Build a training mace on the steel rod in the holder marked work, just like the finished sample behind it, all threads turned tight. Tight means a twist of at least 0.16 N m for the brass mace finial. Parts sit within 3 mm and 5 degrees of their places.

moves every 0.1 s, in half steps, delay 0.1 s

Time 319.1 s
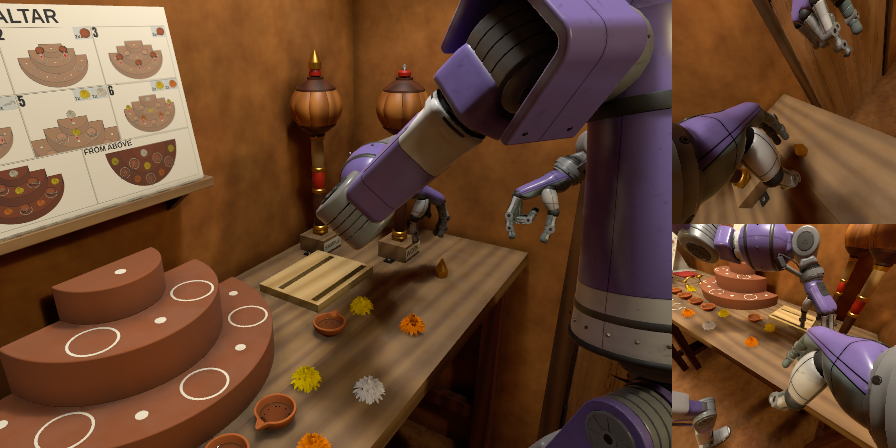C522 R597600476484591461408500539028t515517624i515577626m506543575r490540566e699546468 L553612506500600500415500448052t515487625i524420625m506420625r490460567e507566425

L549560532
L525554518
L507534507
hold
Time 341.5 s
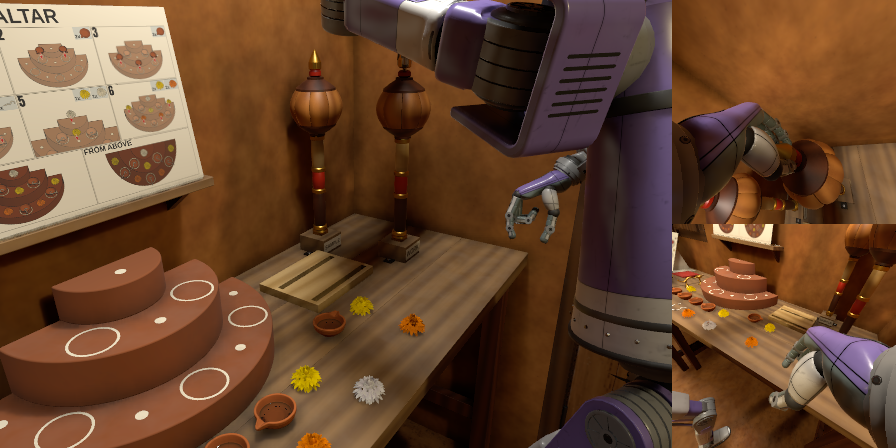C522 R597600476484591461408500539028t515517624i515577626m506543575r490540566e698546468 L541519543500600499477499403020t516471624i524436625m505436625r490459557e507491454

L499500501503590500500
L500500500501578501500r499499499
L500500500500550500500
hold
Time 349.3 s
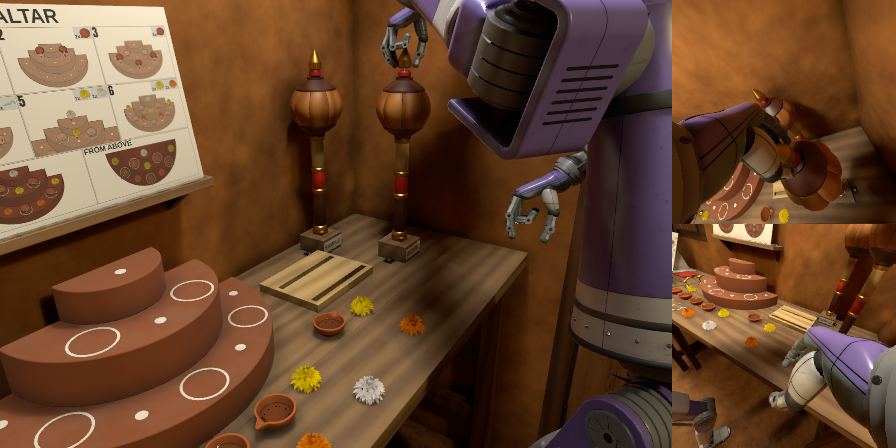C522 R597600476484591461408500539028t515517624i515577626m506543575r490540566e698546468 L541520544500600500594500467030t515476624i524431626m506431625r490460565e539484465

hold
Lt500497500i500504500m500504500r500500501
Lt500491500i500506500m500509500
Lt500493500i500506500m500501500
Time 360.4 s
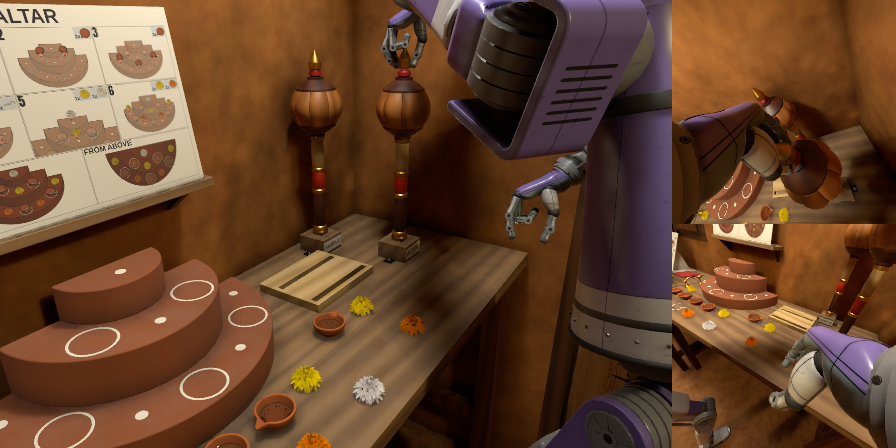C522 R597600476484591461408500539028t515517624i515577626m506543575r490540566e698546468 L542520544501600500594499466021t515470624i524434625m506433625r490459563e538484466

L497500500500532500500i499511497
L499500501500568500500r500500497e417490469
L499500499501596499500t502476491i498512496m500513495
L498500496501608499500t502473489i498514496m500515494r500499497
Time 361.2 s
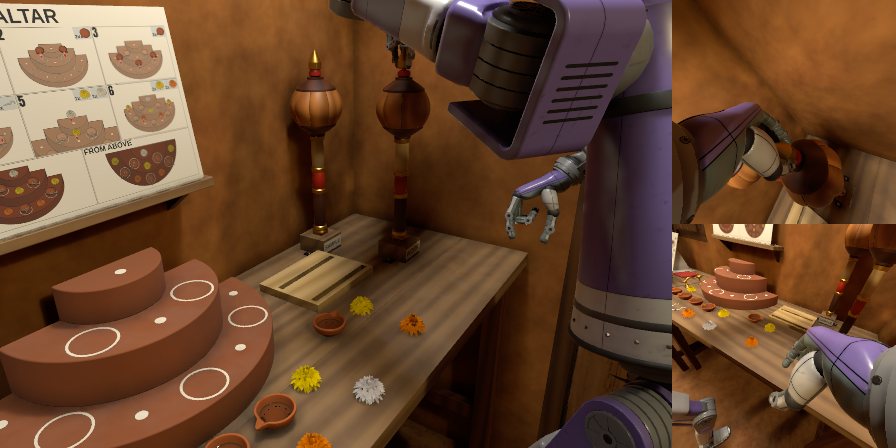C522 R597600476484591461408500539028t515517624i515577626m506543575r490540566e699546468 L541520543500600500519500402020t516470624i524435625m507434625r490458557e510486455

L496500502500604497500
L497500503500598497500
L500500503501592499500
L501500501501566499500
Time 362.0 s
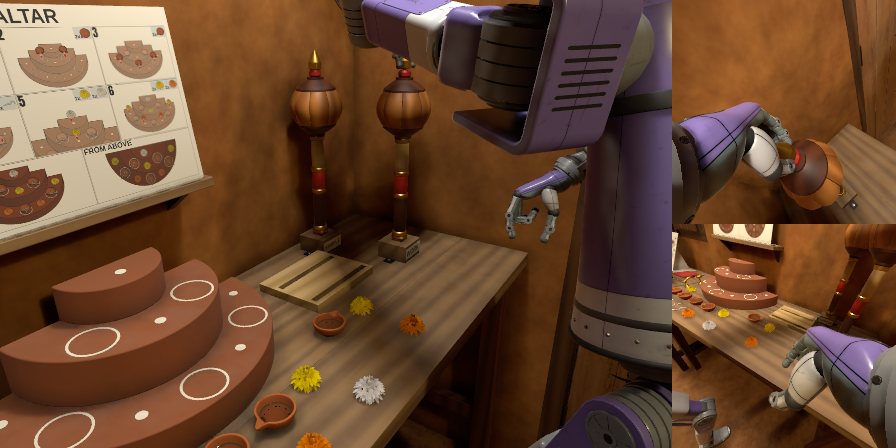C522 R597600476484591461408500539028t515517624i515577626m506543575r490540566e699546468 L541520544500600500424500435020t516470624i525435625m507434625r490458556e516495461

Li498510497
L500500500
L500500500500496500500t500487496i499506498m500507497
L500500500500486500500t500498500i500501500m500501500
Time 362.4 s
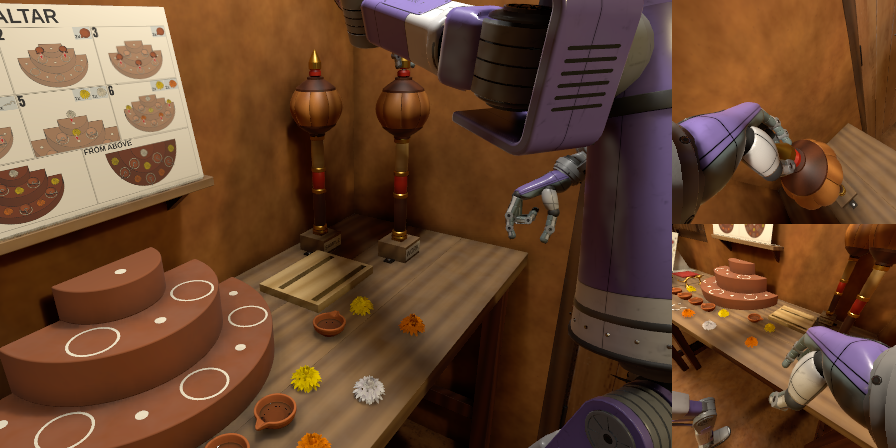C522 R597600476484591461408500539028t515517624i515577626m506543575r490540566e698546468 L541520544501600500424500435021t515470624i524435625m506434625r490457556e516495461

L500500500500464500500t500501500i500499500m500499500e462494476
L500500500500432500500t501501500i500498500m500499500
L501500499500408500500t501501500i500498500m500498500
L503500497500400500500t501501500i500498500m500498500
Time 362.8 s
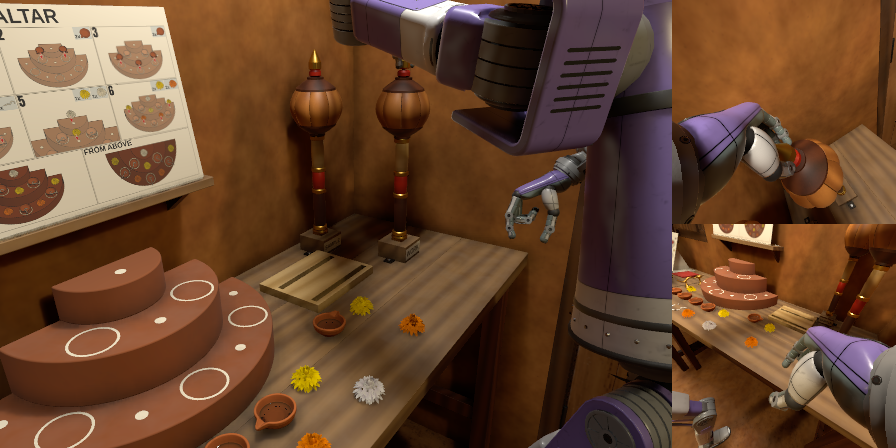C522 R597600476484591461408500539028t515517624i515577626m506543575r490540566e699546468 L541520544500600500445500417025t514473624i525433625m506432625r490457556e509494457

L503498500501394499500m500499500
L504500501501392499500e530454506
L503500503500392500500
L501498501500390500500t500501500i500501500
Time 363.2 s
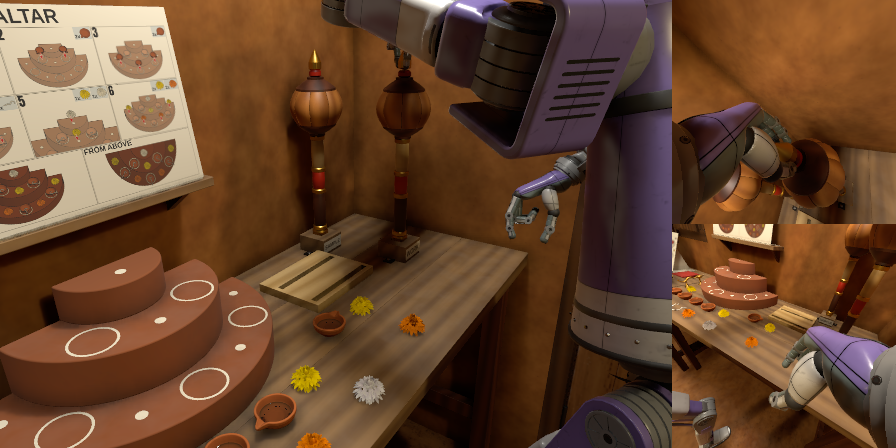C522 R597600476484591461408500539028t515517624i515577626m506543575r490540566e698546468 L541520543500600500516500401028t515474624i525431625m506431625r490457556e509486454

L501500501500392500500
L501500501500392500500e609488544
L504500501500402500500
L504498498499438501500
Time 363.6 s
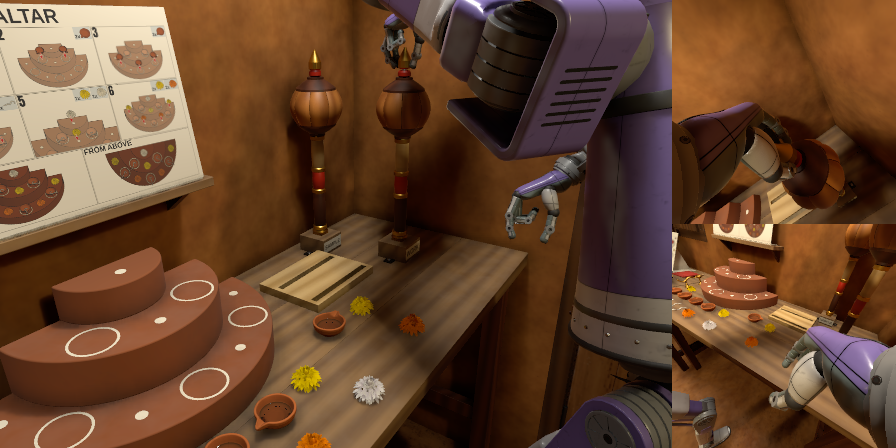C522 R597600476484591461408500539028t515517624i515577626m506543575r490540566e698546468 L541520544501600501582500442029t515475624i525432625m506431625r490457556e527482462

L503500497497474500500
Li499500500r500502504
Lt500501500i499499500r500501505
Lr500501505
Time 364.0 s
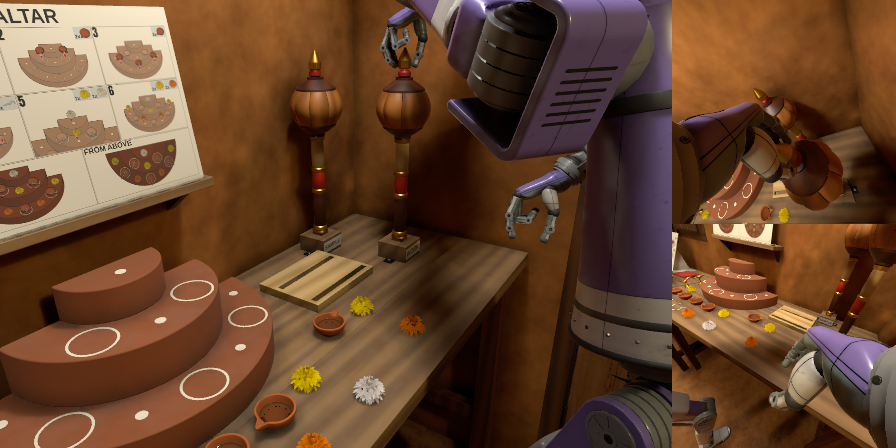C522 R597600476484591461408500539028t515517624i515577626m506543575r490540566e699546468 L541520544500600500594500467029t515475624i524432625m506431625r490457556e538483465

Lr500501506
Lt500494500i500505500m500505500r500502506
Lt500489500i500510500m500510500
Lt501492498i500503499m500503499r500500501
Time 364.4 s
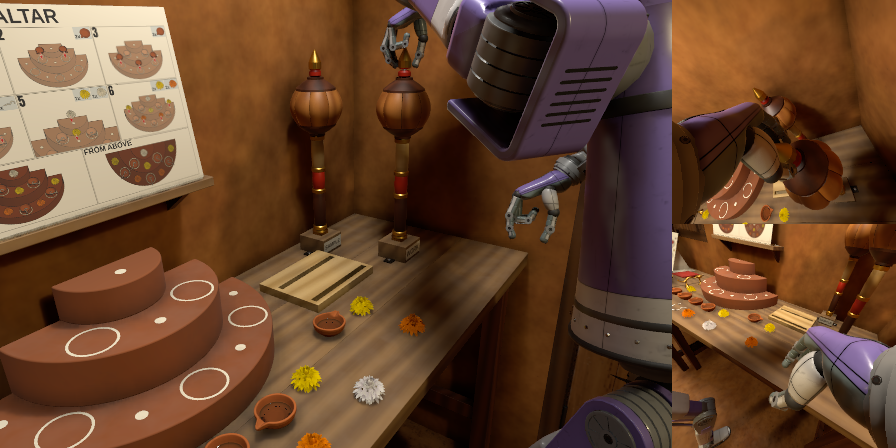C522 R597600476484591461408500539028t515517624i515577626m506543575r490540566e699546468 L541520544500600500594500467025t515473624i524433625m506433625r490460565e538483465

Lt502481493i499507497m500507496r500500497
L501502501t504469487i498512495m500512493
Lt504469487i497515495m499514493r500500497
L500500500500506500500t504469487i497517494m499516493r500500497
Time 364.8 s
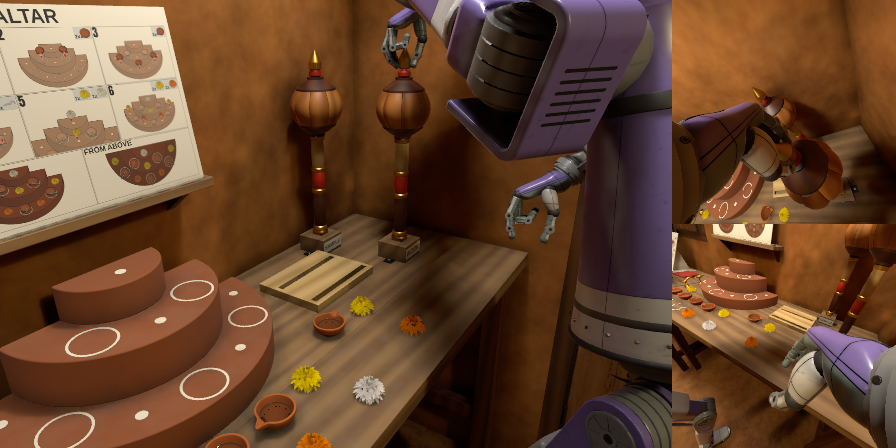C522 R597600476484591461408500539028t515517624i515577626m506543575r490540566e699546468 L541520544500600500594500467021t515470623i524434625m506434625r490460563e538483465

L500500500500518500500
L497500500500542500500r500500497
L497500500500576500500r500499497
L496500499501600499500
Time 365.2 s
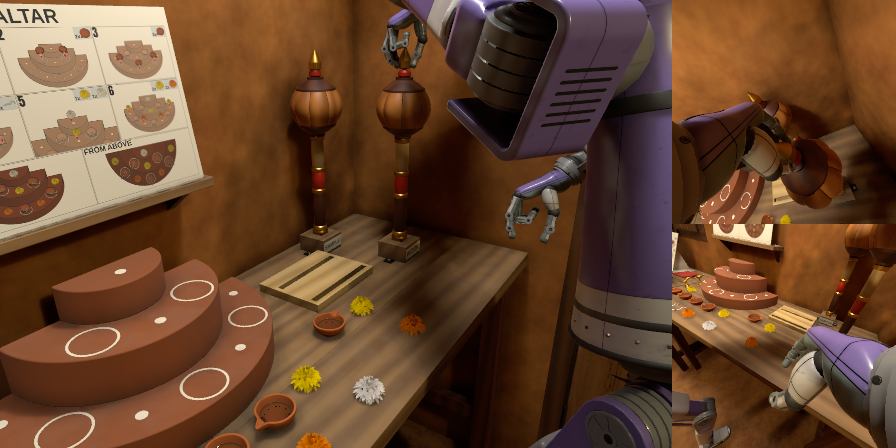C522 R597600476484591461408500539028t515517624i515577626m506543575r490540566e699546468 L542520544500600500589500453020t516470624i524434625m505435624r490460560e532482464

L497500497501608499500
L499500499500610500500t501469487r500499498
L500500500500612500500
L499500501501610499500e457540484
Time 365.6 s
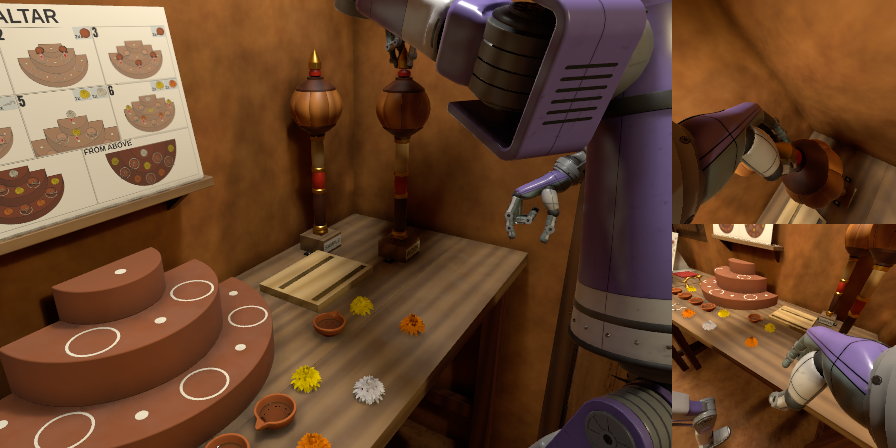C522 R597600476484591461408500539028t515517624i515577626m506543575r490540566e699546468 L541520543500600500522500403020t517470624i524434625m505436624r490458557e509488455

L497500500501606499500t500469487m501514494r500499499
L499500501501602499500
L499500501501596499500
L500500503500586500500
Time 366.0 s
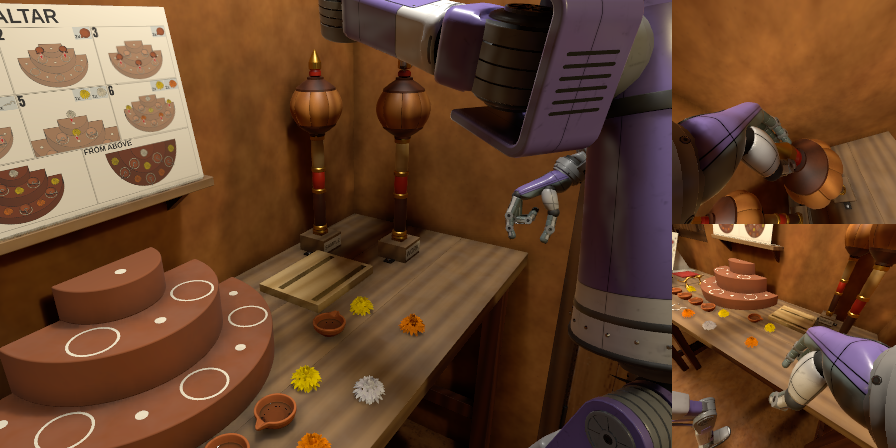C522 R597600476484591461408500539028t515517624i515577626m506543575r490540566e699546468 L541520543500600500457500410020t516470624i524434625m506435625r490457556e507494455

L501500501500558500500
hold
L499500499
hold
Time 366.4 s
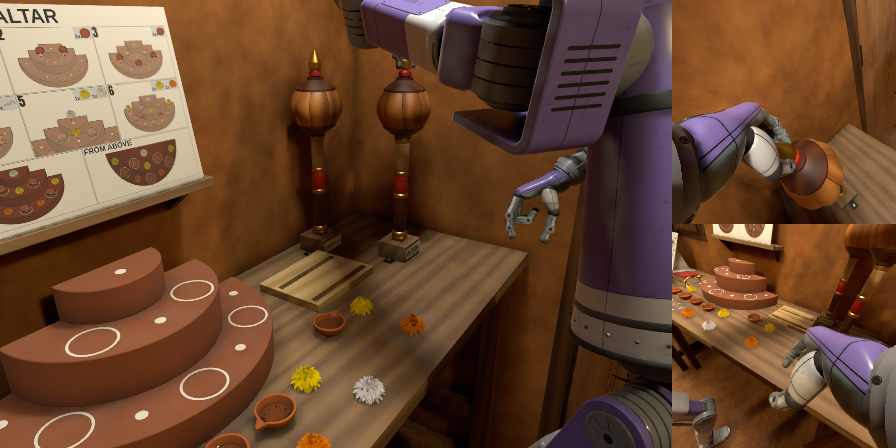C522 R597600476484591461408500539028t515517624i515577626m506543575r490540566e699546468 L541520544500600500424500435020t516470624i524434625m507435625r490457556e516495461

L499500501500500500500
hold
hold
L500500500500488500500t500473490i498515496m499513495
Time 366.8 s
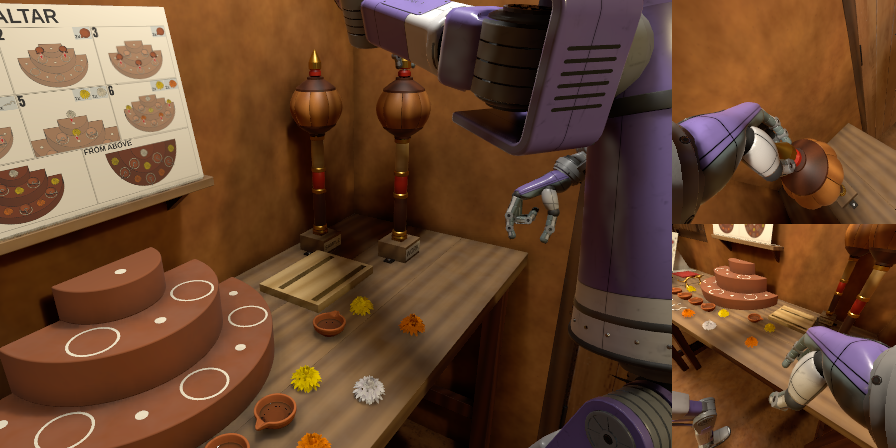C522 R597600476484591461408500539028t515517624i515577626m506543575r490540566e699546468 L541520544500600500424500435020t516470624i524434625m507435625r490457556e516495461

L500500500500472500500t500488497i499506499m500506498
L499500499500442500500t501500500i500499500m501500500e451490468
L500500497500414500500t502501500m500499500
L503500497500400500500t502501500i500498500m500498500
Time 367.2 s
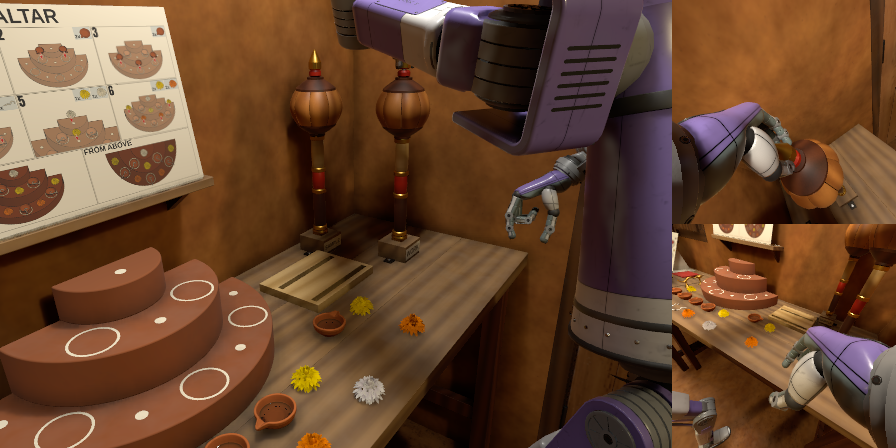C522 R597600476484591461408500539028t515517624i515577626m506543575r490540566e699546468 L541520544500600500440500420023t514472624i524434625m507434625r490457556e510495458

L503502500500398497500t501501500i500498500
L504500501500394497500m500499500
L504500501500392500500e547456517
L504498501500390500500
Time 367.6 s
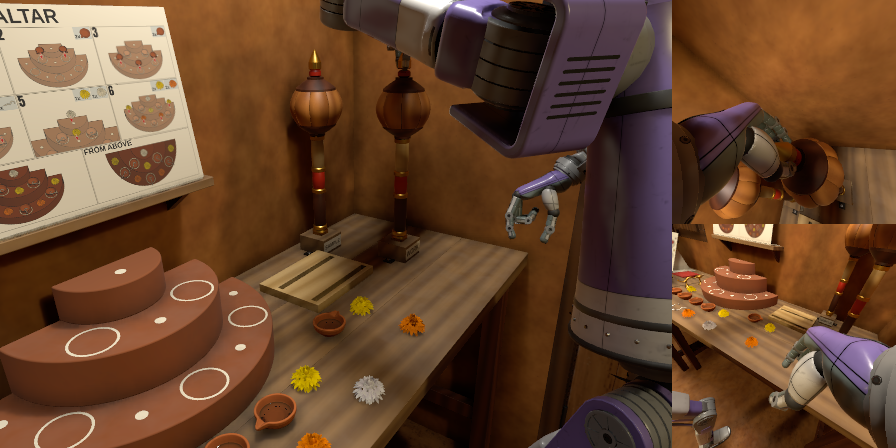C522 R597600476484591461408500539028t515517624i515577626m506543575r490540566e698546468 L541520543501600500510500400027t515473624i524431625m507432625r490457556e508488454

L501498501500388500500i500502500
L501500501499392501500
L501498501499394501500
L503498500499426501500t501499499
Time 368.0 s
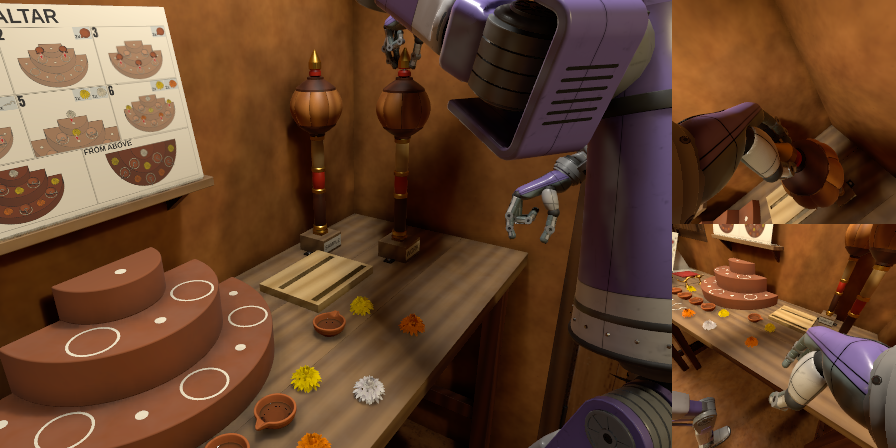C522 R597600476484591461408500539028t515517624i515577626m506543575r490540566e698546468 L541520544501600500578499437027t515474624i524432625m507432625r490457556e525483461

L504502498499466501500
hold
hold
hold
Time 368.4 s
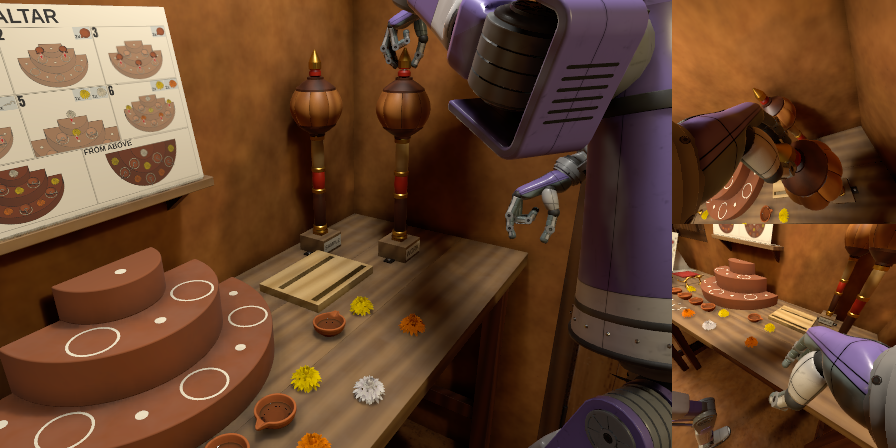C522 R596600476484591461408500539028t515517624i515577626m506543575r490540566e698545468 L541520544500600500594500467027t516474623i524432625m507432625r490457556e538484466

Lt499500500
L500500500t499501501i499500500r500501502
Lt499497501i499504500m500505500r500503510
Lt499491501
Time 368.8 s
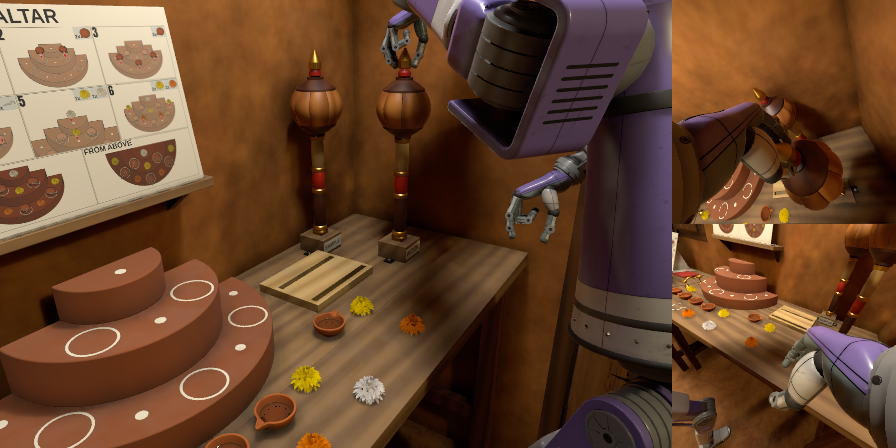C522 R597600476484591461408500539028t515517624i515577626m506543575r490540566e698545468 L541520544500600500594500467027t515474624i524432625m507432625r490458557e538484466

Lt500499500i500499500m500505500r500501507
Lt501492498i499503499m500503498
Lt502480492i499510497m499510495r500499498
Lt502475491i498512496m499511494r500500497
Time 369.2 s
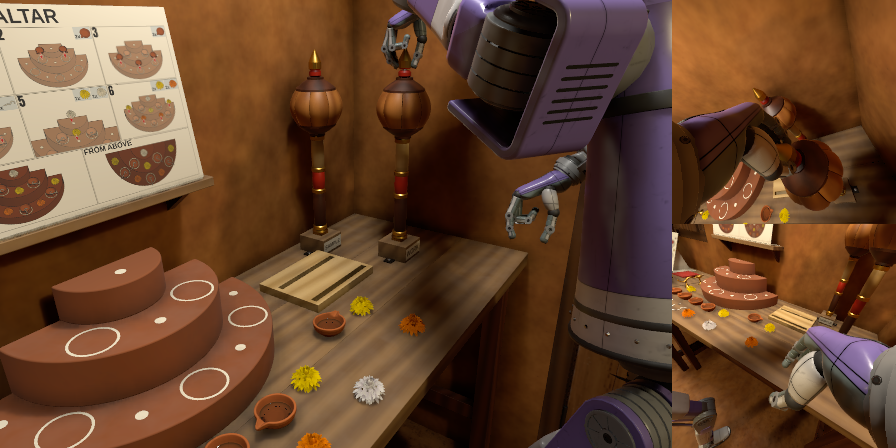C522 R597600476484591461408500539028t515517624i515577626m506543575r490540566e698545468 L541520544500600500594500467023t515472625i523434625m507434625r490460566e538484466

L500500500500508500500t502477492r500500497e490492496
L500498500500518500500t502477492i498512497m500513496r500500497e476486488
L499498499501546499500t502476492i499513497r500500497
L497500500501580499500t502475491m500513495r500500497
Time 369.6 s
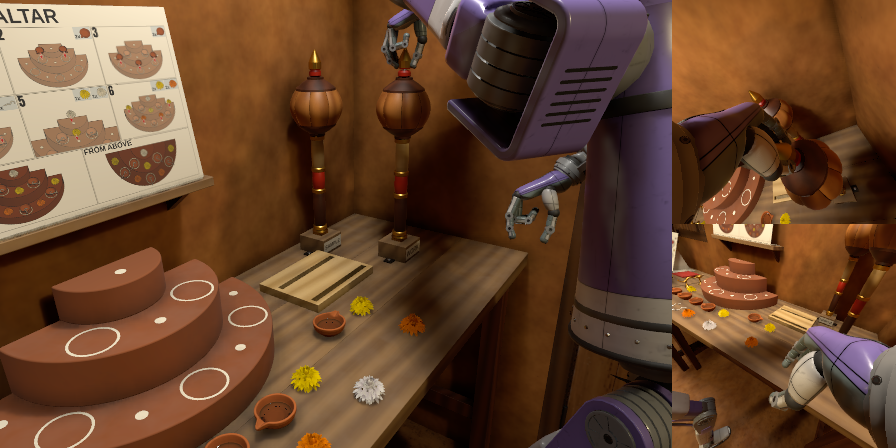C522 R597600476484591461408500539028t515517624i515577626m506543575r490540566e699546468 L542520544500600500588500452021t516471624i524435625m506435625r490459561e531482463

L497500500500602500500t502473490i498514496m499514494r500499497
L499500499499608499500t503469488i497515495m499515494e407514459
L499500499499610499500t503467486i497516494m499516493r500499498
L499500499501612499500r500499498
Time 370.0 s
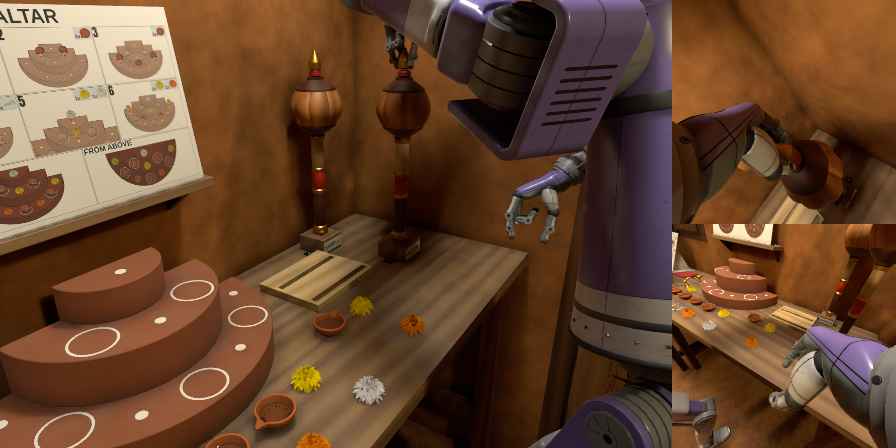C522 R597600476484591461408500539028t515517624i515577626m506543575r490540566e699546468 L541520543500600499540499408021t516471624i523435625m505436625r490459558e516483457

L497500500501608499500
L497500500501608499500
L499500501501604499500
L499500501501592499500
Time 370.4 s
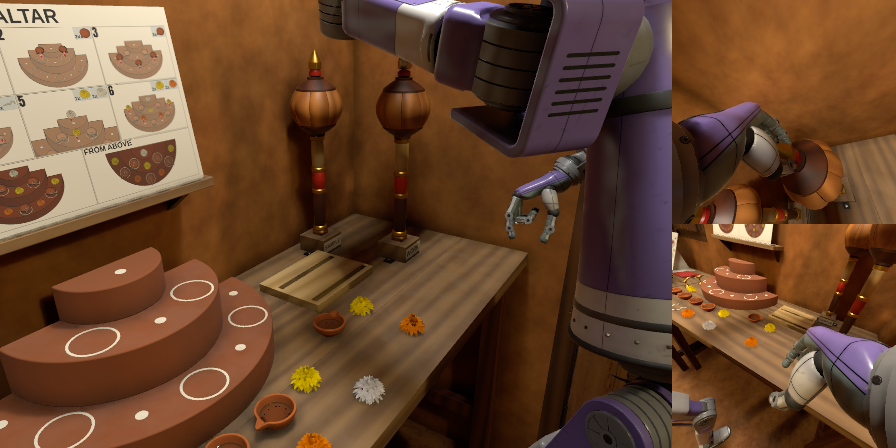C522 R597600476484591461408500539028t515517624i515577626m506543575r490540566e699546468 L541520543500600500455500411020t516470624i523435625m505436625r490458556e507494455

L500500503500582500500
L499500501500554500500
hold
L499500499500504500500t501468486i498517494r500499499
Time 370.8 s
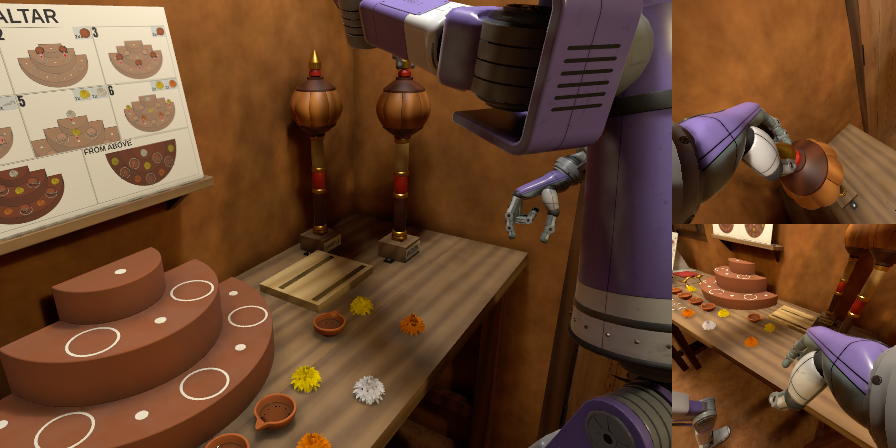C522 R597600476484591461408500539028t515517624i515577626m506543575r490540566e699546468 L541520544501600500424501434020t516470624i523435625m505436625r490458556e515495461

hold
hold
hold
hold
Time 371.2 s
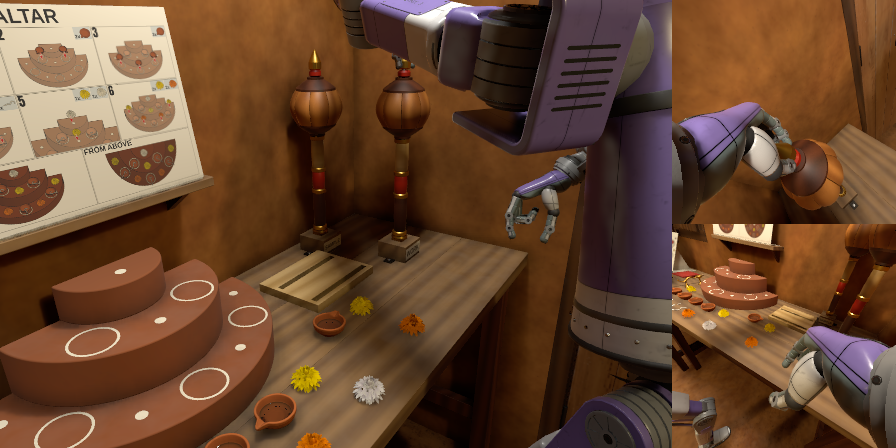C522 R597600476484591461408500539028t515517624i515577626m506543575r490540566e699546468 L541520544501600500424501435020t516470624i524435625m505436625r490457555e516495461

hold
L499498499
hold
Lt500468486m501516493
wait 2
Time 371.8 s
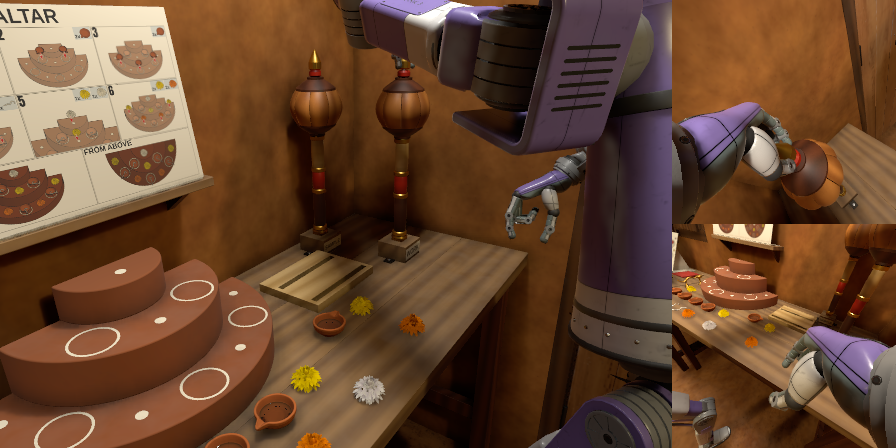C522 R597600476484591461408500539028t515517624i515577626m506543575r490540566e699546468 L541520543501600500424501435020t515470624i524435625m506435625r490457555e515495461

L500500500500488500500t501471488i497515494m499515493e486494492
L500500500500472500500t500486496i499507498m499507497
L499498499499442501500t501500500i500499500m500501500
L499498499499414501500t502501500i500498500m500499500
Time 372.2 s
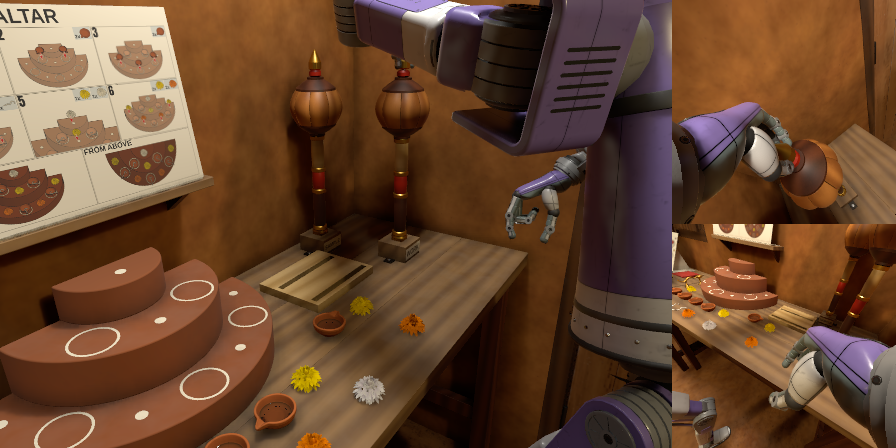C522 R597600476484591461408500539028t515517624i515577626m506543575r490540566e699546468 L540520544500600500440500420022t513471624i525435625m506434626r490457555e510494457

L501500499500400500500t502501500i500498500m500499500
L504500498501396499500t502501500i500498500m500498500e494458480
L503500500500396497500t502503500i500497500m500497500
L501500501499392499500m500498500
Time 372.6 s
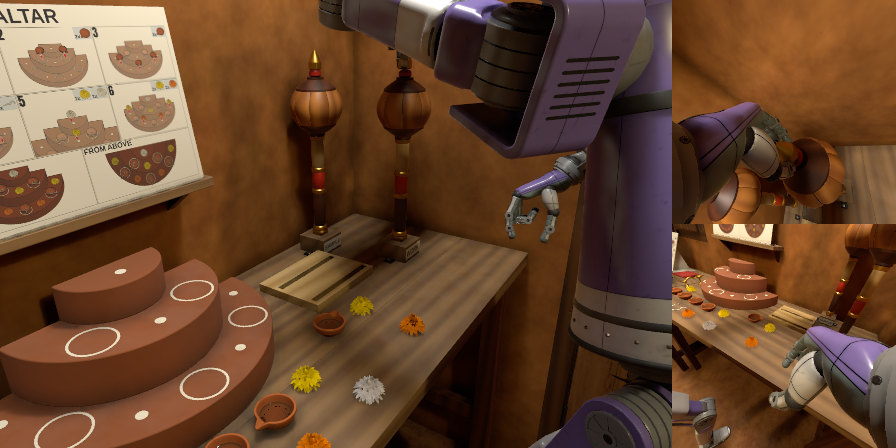C522 R597600476484591461408500539028t515517624i515577626m506543575r490540566e699546468 L541520543500600500500500400027t515473624i525432625m506432626r490457555e507489453

L503502503500390500500i499498500e569466532
L503498503501390501500t500501500i499500500r500501502
L503498500500388500500i500501500r500501505
L503500500499392501500i500501500r500501505
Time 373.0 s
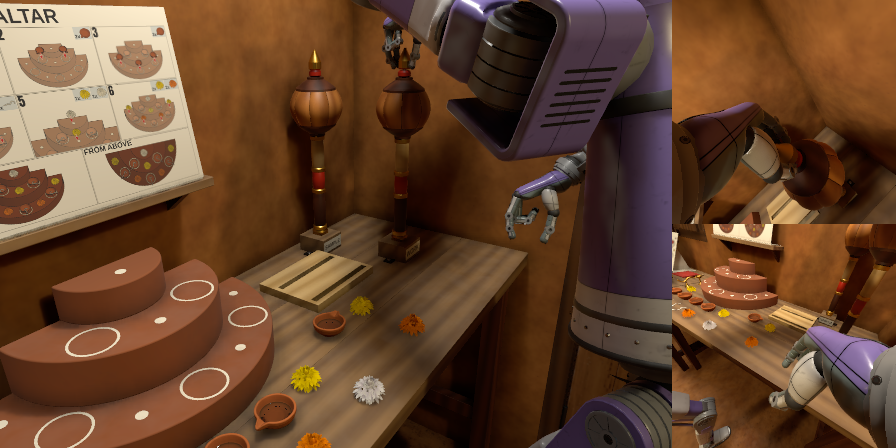C522 R597600476484591461408500539028t515517624i515577626m506543575r490540566e698546468 L541520544501600501572500431031t515476624i524430625m506430626r490457557e519482458

L503502500499428501500r500501505
L504502498499466501500r500502504
L500500497499492499500
Lr500501503
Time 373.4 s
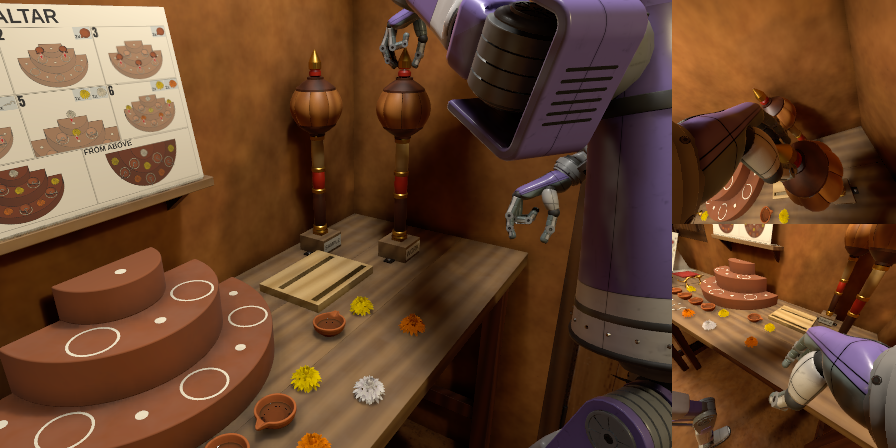C522 R597600476484591461408500539028t515517624i515577626m506543575r490540566e699546468 L541520544500600501594500467031t515476624i524431625m506430626r490459563e537484465

Lt500499500i500501500m500503499r500500503
Lt500493500i500507500m500506499
Lt500489500i500510500
Li500505500m500505500
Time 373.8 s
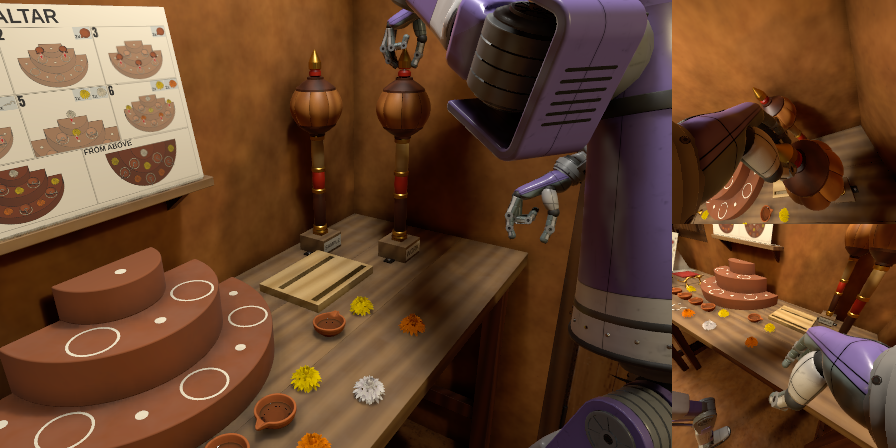C522 R597600476484591461408500539028t515517624i515577626m506543575r490540566e699546468 L541520543501600500594499467025t515474624i524434625m506434625r490460566e537484465

Lt501491498i499503499m500504499r500500499
Lt502480493i498509497m500509496r500500497
Lt502476491i498512496m500511495
L500502500500510500500t502476491i498512496r500500497
L500502500500522500500t502473490i497515495m499514495r500500497
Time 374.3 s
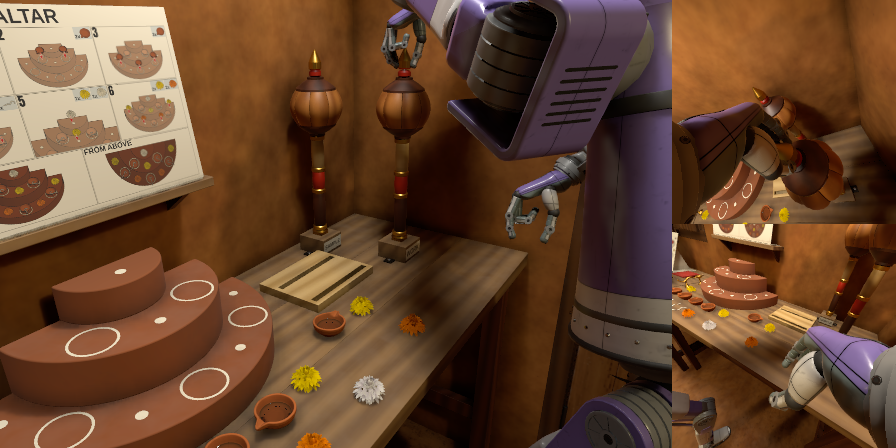C522 R597600476484591461408500539028t515517624i515577626m506543575r490540566e699546468 L541520543501600500594499467021t516471624i524435626m506435625r490460564e537484465

L499502501500552500500r500500497
L497502500500586500500t502472490i498516495r500500497
L496502499500606500500t503469487i498517494m500515493r500500497
L497502497501610499500t503466485i497519493m500517492
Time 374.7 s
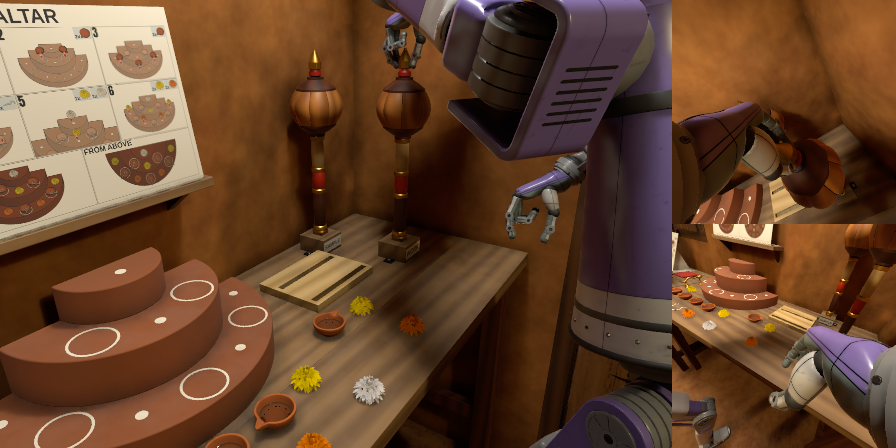C522 R597600476484591461408500539028t515517624i515577626m506543575r490540566e699546468 L541520544500600500577500436021t516471624i524435625m505436625r490460560e524483461

L499502499500610497500t503465485r500499498
L497502500500610500500r500499498e443534474
L497502500500610500500
L497500500501608499500
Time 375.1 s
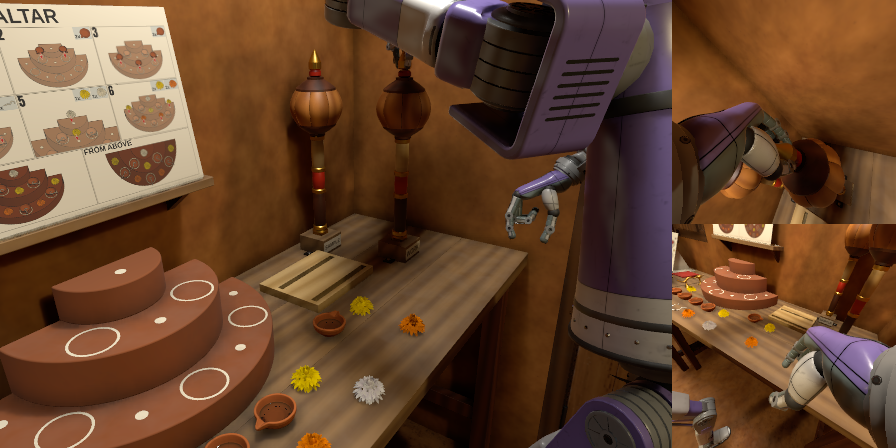C522 R597600476484591461408500539028t515517624i515577626m506543575r490540566e699546468 L541520543500600500508500400020t516471624i524435625m506436625r490459557e508489454

L499500501501600499500r500499499
L497502503501592499500
L499500501500578500500
L500500500500546500500
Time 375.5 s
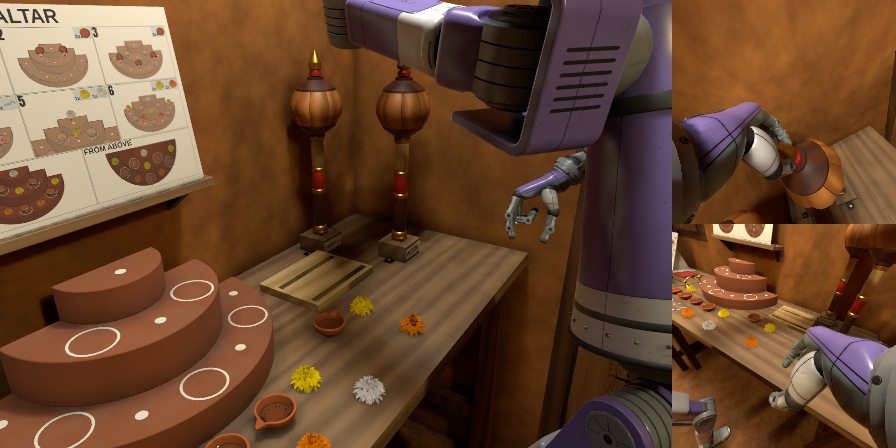C522 R597600476484591461408500539028t515517624i515577626m506543575r490540566e699546468 L540520543501600500433500426020t516471624i524435625m506436625r490458556e513496460

L500500500500516500500
hold
hold
hold
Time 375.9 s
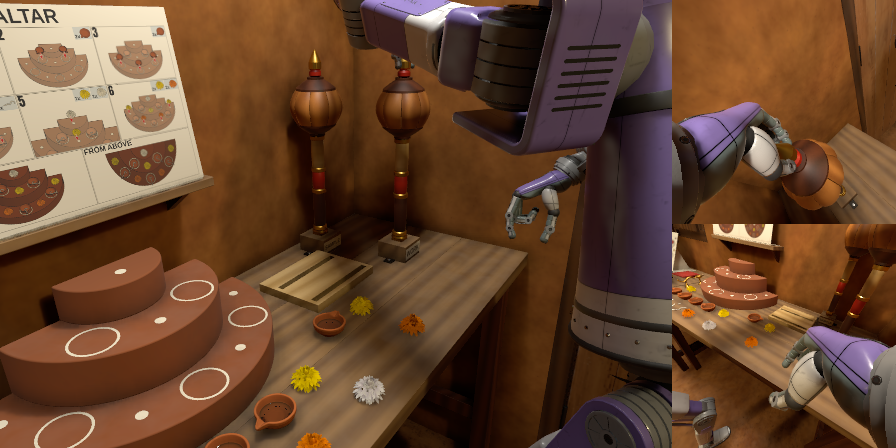C522 R597600476484591461408500539028t515517624i515577626m506543575r490540566e699546468 L540520543501600500424501435020t516471624i524435625m506436625r490458556e516495461

L500500500500488500500t501482494i499510497m500509497
L500500500500472500500t501500500i500501500m500501500
L499500499500442500500t500501500i500499500m500499500e451492468
L499502499500414500500t501501500i499498500m500499500
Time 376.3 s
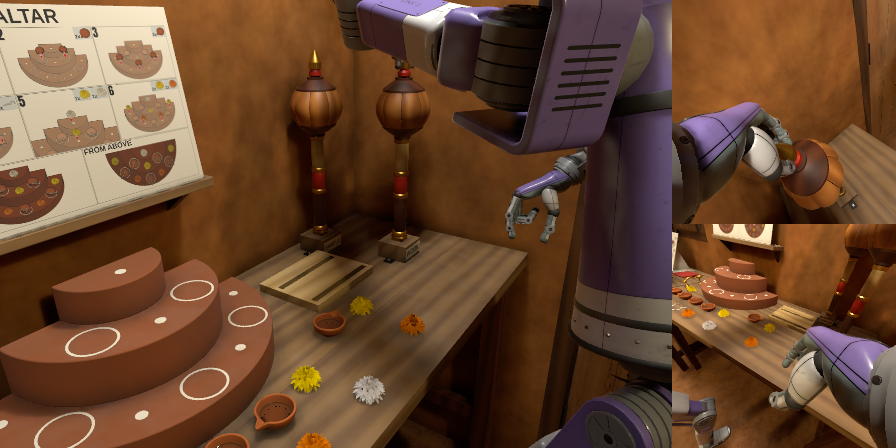C522 R597600476484591461408500539028t515517624i515577626m506543575r490540566e699546468 L541520543501600500430500428022t515472624i524435625m506436625r490458556e513496459

L501502499500398500500t501501500i499498500m500498500
L504502498500392500500t501502500i500497500m500498500
L504500501500390500500t501503500i500496500m500496500
L503500500500388500500m500497499e549456518
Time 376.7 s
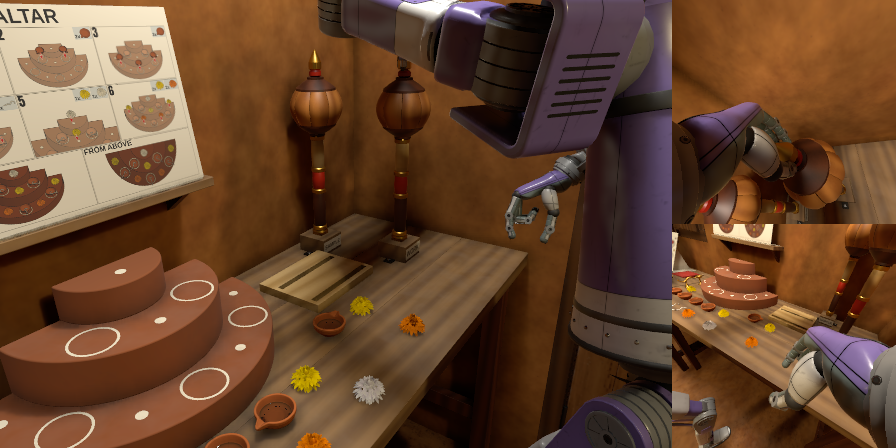C522 R596600476484591461408500539028t515517624i515577626m506543575r490540566e699546468 L540520543500600500491500400027t516474625i524432626m506433626r490458556e506490454

L501498501500388500500m500499500r500500501
L501498501500390500500t499500500i500501500r500501505
L503500503500392500500
L503500503500396500500i500502500m501500500r500501505
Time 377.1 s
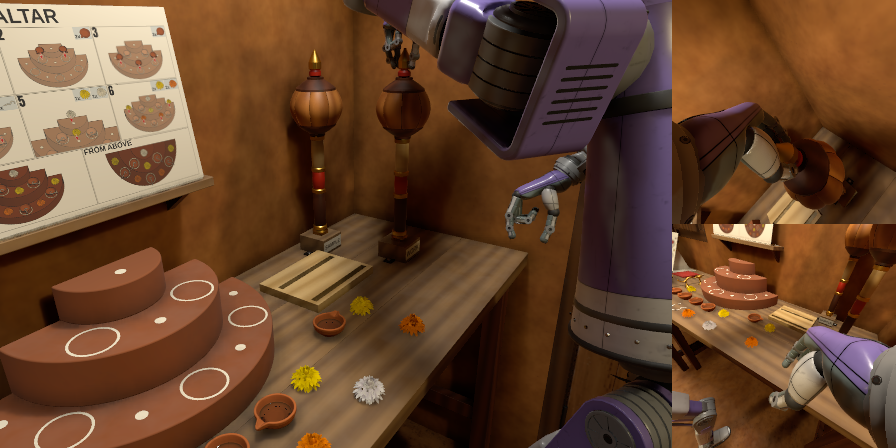C522 R597600476484591461408500539028t515517624i515577626m506543575r490540566e698546468 L541520543501600500566499425032t516477625i524429626m506431625r490458557e519484459

L504500498499428501500r500501505
L503502497499470501500t500499500
L500500497r500501503
hold
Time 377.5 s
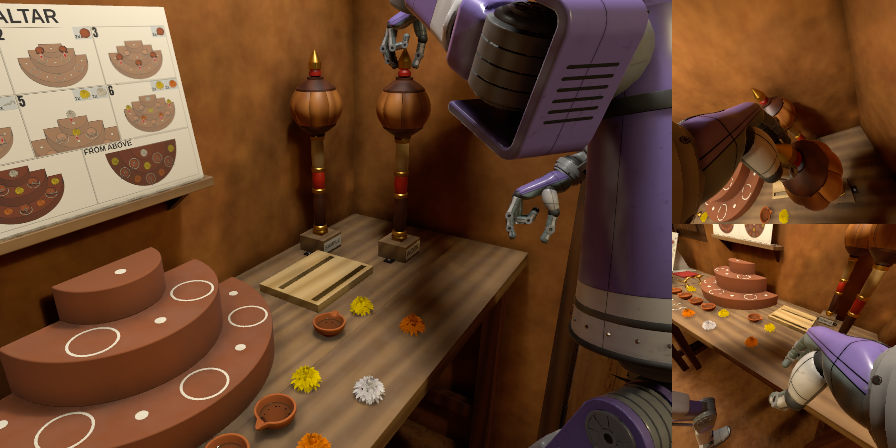C522 R597600476484591461408500539028t515517624i515577626m506543575r490540566e699546468 L541520544500600501594500467031t515476625i524431626m507431626r490460564e536485465

Lt500497500i500503500m500503500r500500501
Lt500494500i500506500m500506500
Li500506500
Lt500499500i500502500m500503500
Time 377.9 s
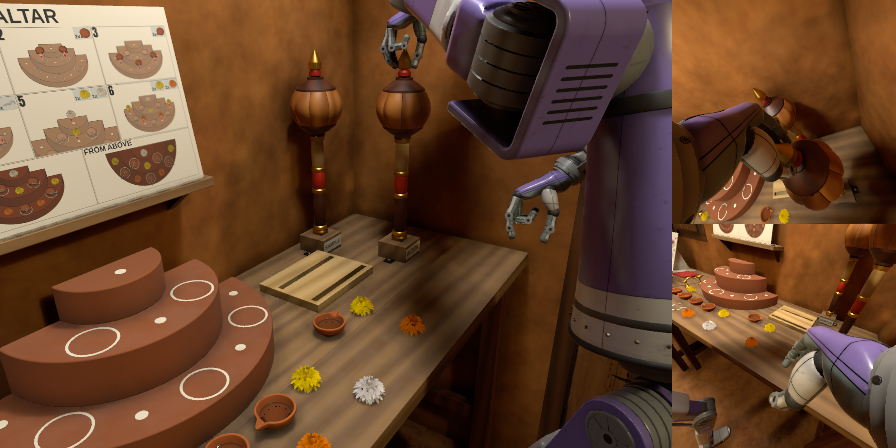C522 R597600476484591461408500539028t515517624i515577626m506543575r490540566e698546468 L541520543500600500594500466026t515474625i524433626m507433626r490460566e536485465

Lt501487497i499507498m499505498r500500499
Lt502474491i498513496m499511495r500500497
Lt504463484i497518493m499516492
L500500500500510500500t504465485r500500497e489490495
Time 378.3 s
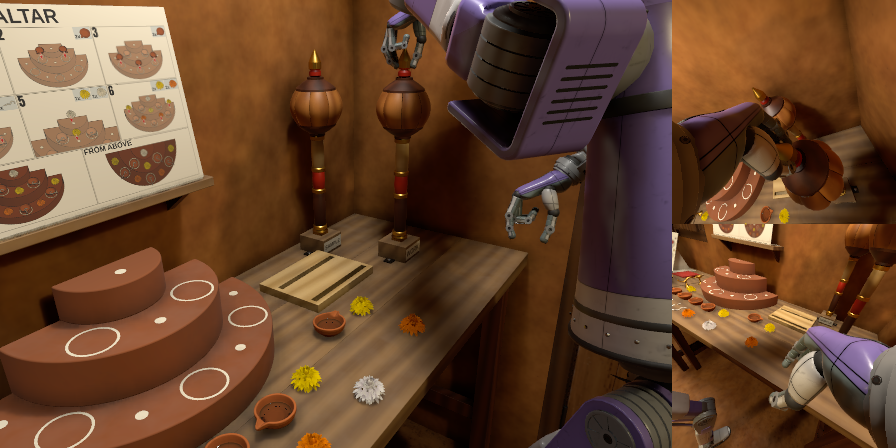C522 R597600476484591461408500539028t515517624i515577626m506543575r490540566e698546468 L541520543500600500594500466021t515471624i524435626m506435625r490460564e536485465

L499500501500524500500t504465485i497520493m500517493r500500497
L497500500500556500500
L499500499499588499500r500500497
L497500497500604497500e394506455
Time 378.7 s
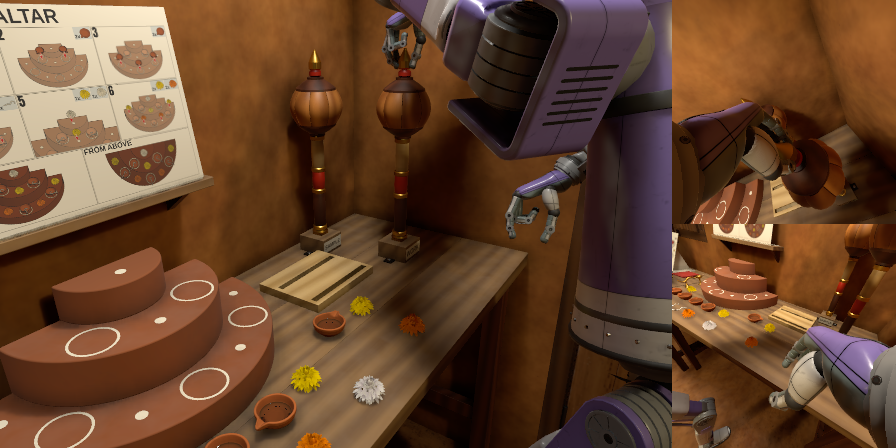C522 R597600476484591461408500539028t515517624i515577626m506543575r490540566e699546468 L541520544500600500581500441020t515471624i525435626m507436625r490460560e529483463

L499502499501610499500r500499497
L499500499501612499500
L500500500500610500500
L497500500500608500500r500499499e469538490
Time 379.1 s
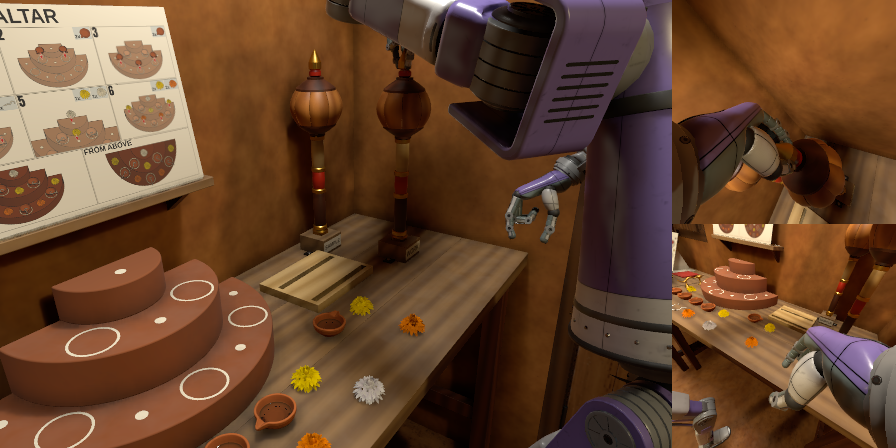C522 R597600476484591461408500539028t515517624i515577626m506543575r490540566e699546468 L541520543500600500505500400020t515471624i525435626m507436625r490459557e508489454

L497500500500606497500
L497500500500600497500
L499500501501592499500r499499499
L500500503500578500500
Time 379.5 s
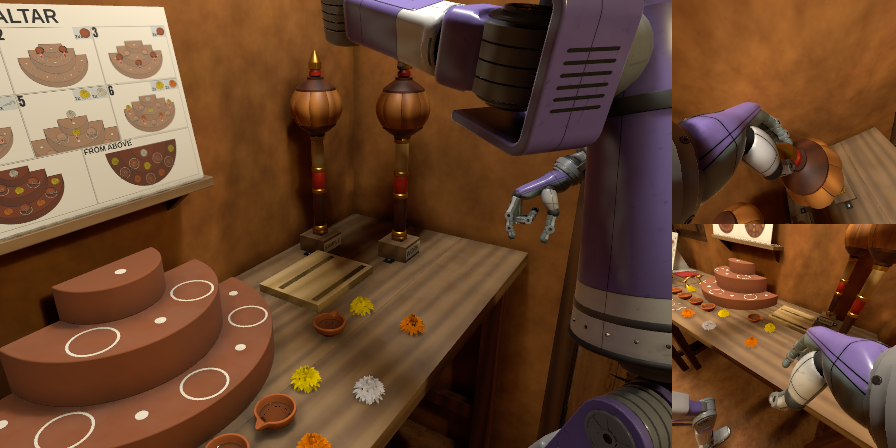C522 R596600476484591461408500539028t515517624i515577626m506543575r490540566e698546468 L540520543500600500445500417020t515471624i525435626m507436625r490458557e508494456

L501500501500542500500
hold
hold
hold
